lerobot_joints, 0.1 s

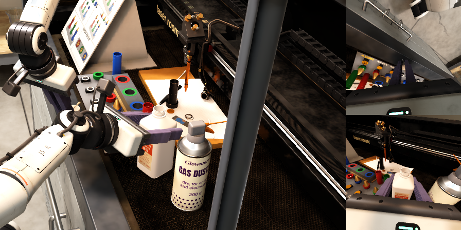R joints 81 33 -99 108 12 -31 -105, 569 63 106, 64 67 -37, 72 -69 0, 60. L joints 116 21 -120 131 -88 84 171, 331 180 43, 17 40 -90, -92 38 0, 12. Torso joints 284. Base. Camera 559 -793 726, 2 82 -57, 100 3 8
{"right_j1.pos": 80.9, "right_j2.pos": 32.7, "right_j3.pos": -99.3, "right_j4.pos": 107.9, "right_j5.pos": 11.9, "right_j6.pos": -31.3, "right_j7.pos": -104.7, "right_grip.pos": 47, "left_j1.pos": 115.7, "left_j2.pos": 20.9, "left_j3.pos": -120.5, "left_j4.pos": 130.8, "left_j5.pos": -88.4, "left_j6.pos": 84.4, "left_j7.pos": 170.7, "left_grip.pos": 9, "t1.pos": 284.1, "forward.pos": 0.0, "left.pos": 0.0, "turn_left.pos": 0.0}

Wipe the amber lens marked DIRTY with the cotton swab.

{"right_j1.pos": 80.8, "right_j2.pos": 32.8, "right_j3.pos": -99.2, "right_j4.pos": 108.0, "right_j5.pos": 11.7, "right_j6.pos": -31.2, "right_j7.pos": -104.6, "right_grip.pos": 38, "left_j1.pos": 115.5, "left_j2.pos": 21.4, "left_j3.pos": -121.7, "left_j4.pos": 131.0, "left_j5.pos": -89.7, "left_j6.pos": 84.7, "left_j7.pos": 170.6, "left_grip.pos": 9, "t1.pos": 284.1, "forward.pos": 0.0, "left.pos": 0.0, "turn_left.pos": 0.0}
